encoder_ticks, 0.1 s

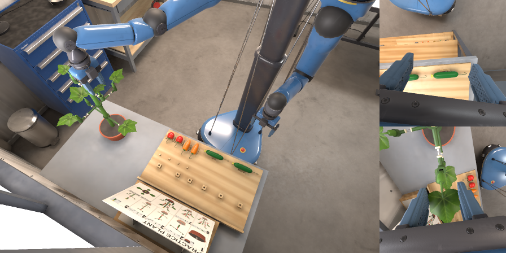R joints 13 75 34 2 -109 -110, 734 -362 495, 0 4 -100, -99 -13 0, 49. L joints 0 -24 136 0 -112 0, 274 216 225, 0 0 -100, 0 100 0, 94. Torso joints 825. Base. Camera 888 305 1158, -35 -34 -87, -67 74 -2
2199,2902,2431,2073,804,795,49,2047,1773,3597,2046,775,2049,94,825,0,0,2048

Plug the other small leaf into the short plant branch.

2200,2898,2428,2075,810,788,39,2047,1773,3597,2046,775,2048,94,825,0,0,2048
